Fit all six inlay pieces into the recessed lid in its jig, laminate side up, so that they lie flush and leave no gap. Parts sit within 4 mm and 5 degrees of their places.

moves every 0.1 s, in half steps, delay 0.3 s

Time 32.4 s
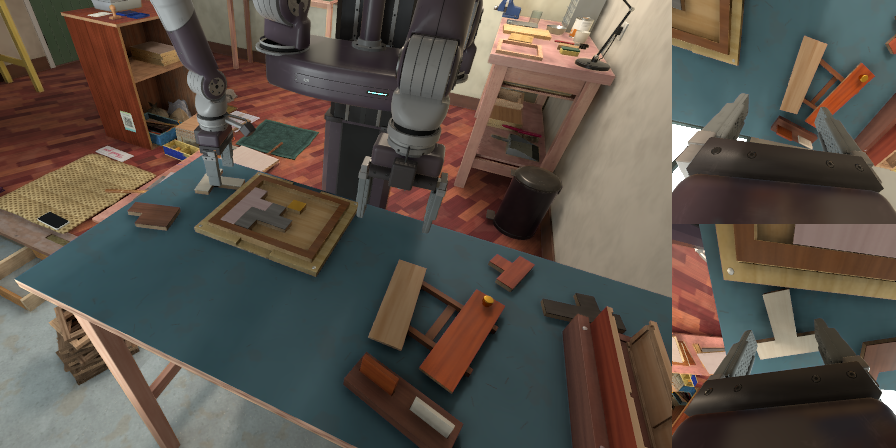C540 R438630448501600500491500400082e431504441 L532589363501600500596499472094e547482410

hold
hold
hold
hold
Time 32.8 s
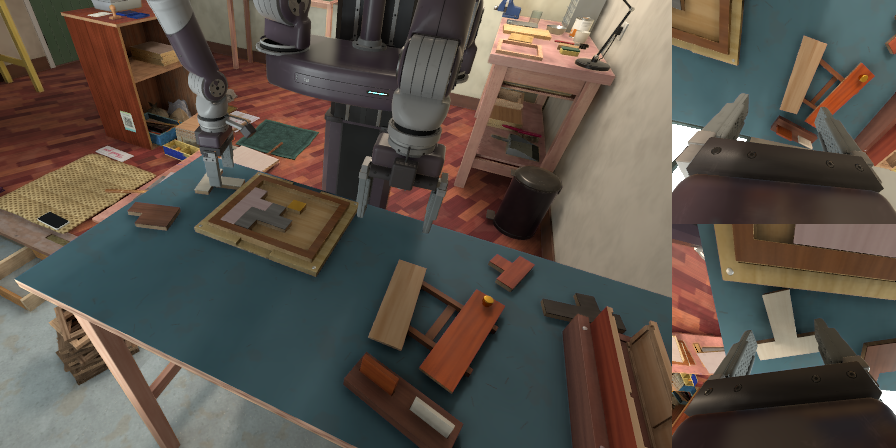C540 R438630448500600500491500400082e429504439 L532589363501600500596499472094e547482410

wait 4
R500510502500498500472
R498522502
R500522502
R502516502
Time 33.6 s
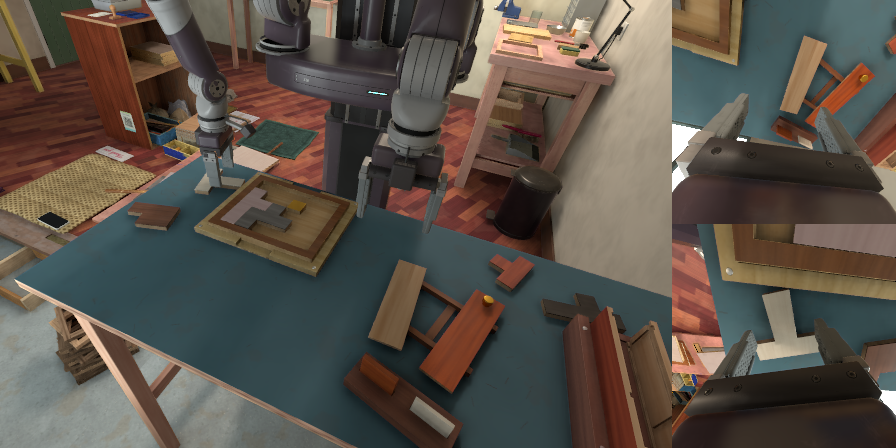C540 R438630448500600500491500400082e429504439 L532589363501600500596499472094e547482410

hold
R502500502
hold
hold
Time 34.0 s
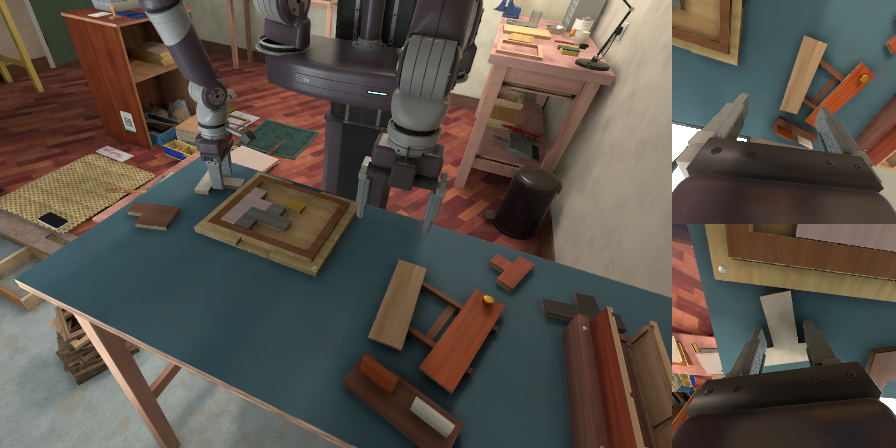C540 R437635448500600500492500400054e428509438 L532589363501600500596499472094e547482410

R502498502500500500474
hold
hold
hold
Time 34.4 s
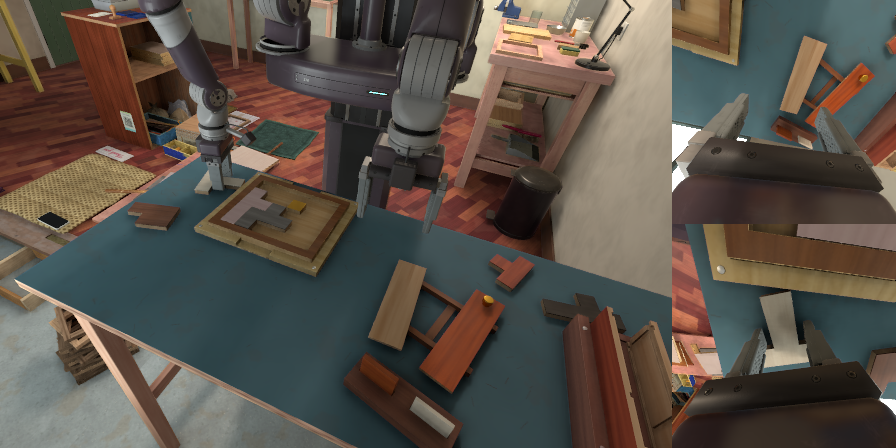C540 R437635448500600500492500400051e428510438 L532589363501600500596499472094e547482410

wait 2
R502466500498500502490
R506438497498494502500
R526436488500466500500
R546448474502438500500
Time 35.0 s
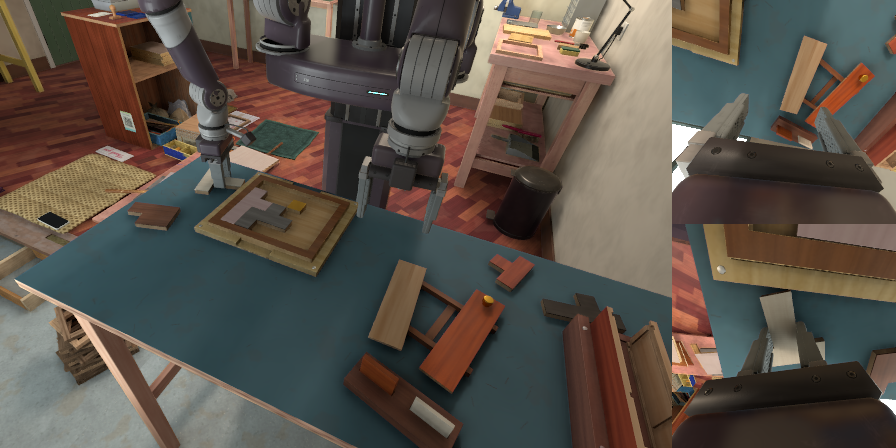C540 R437635448500600500492500400035e428510438 L532589363501600500596499472094e547482410

R556462469502424500500
R557474466500420498500
R555482465500420498500
R555486467500420498500
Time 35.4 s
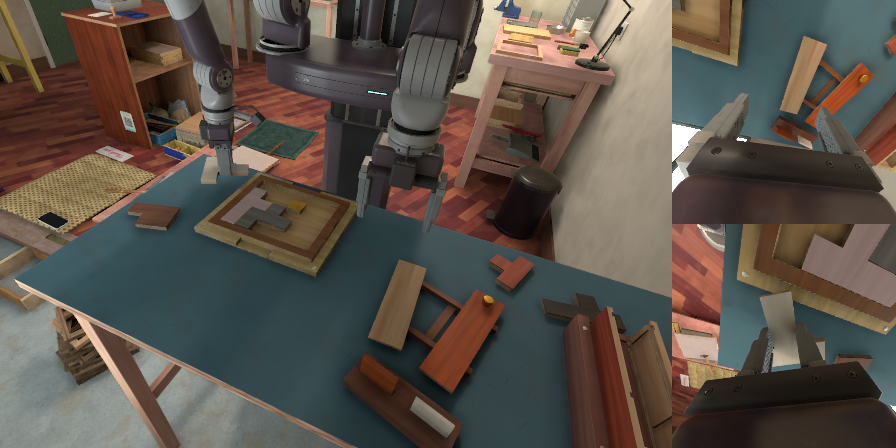C540 R443623444499600500522500402034e437497437 L532589363501600500596499472094e547482410

R558488468500420498500
R557490466500420498500
R557492466500420498500
R557494464500420500500
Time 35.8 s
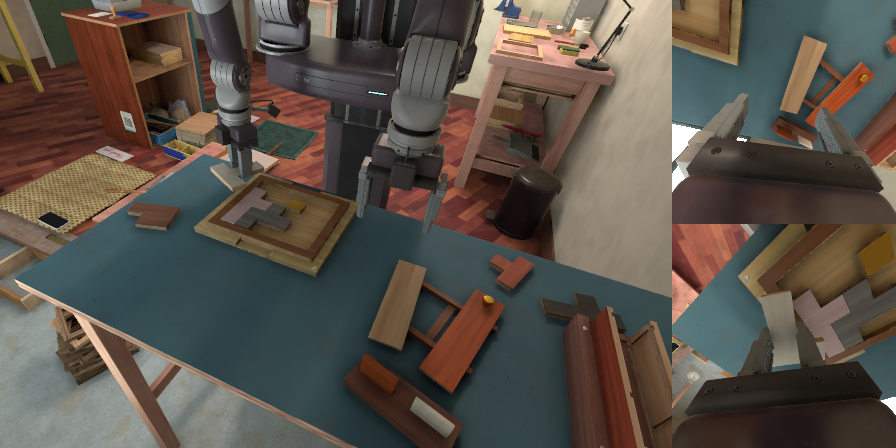C540 R456619436499600500577501436034e455492430 L532589363501600500596499472094e547482410

R555496465500420500500
R555496467500420498500
R555498467500420498500
R555500467500422498500
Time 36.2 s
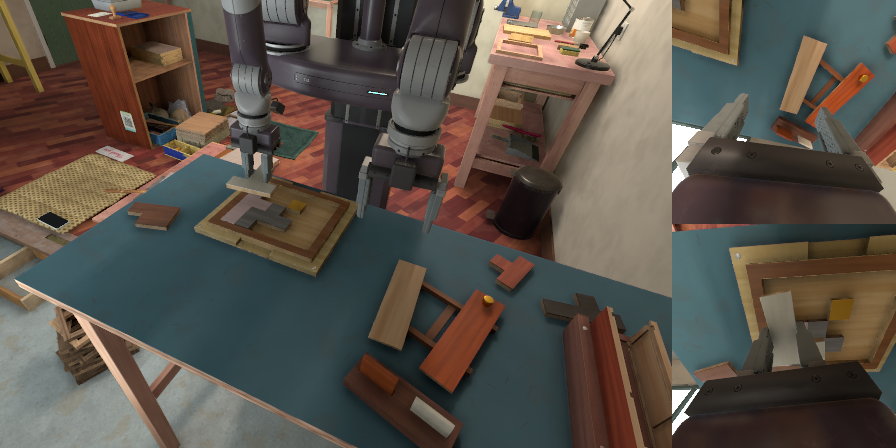C540 R466618429499600500598501482034e465491428 L532589363501600500596499472094e547482410

R557502464500422498500
R557504466500420500500e544510485 Le497506496
R555508467498420500500e545514477 Le497508496
R553514467498422500500
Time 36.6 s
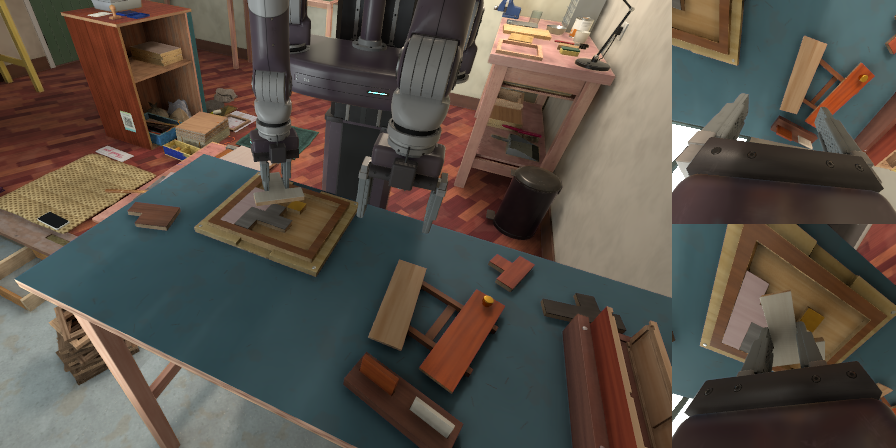C540 R479619421500600500589500545034e479492427 L532589363501600500596499472094e547482410

R546520474498432500500
R539526479498444500500
R525532490498466500500
R510534498500486500500
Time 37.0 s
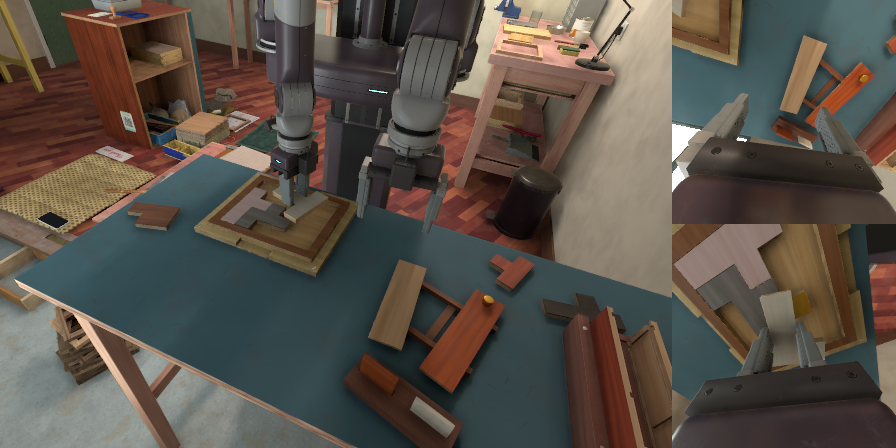C540 R489621414500600501556500583034e486494424 L532589363501600500596499472094e547482410

R502520502e505522471
R502506502
Re502502488
Re500502490
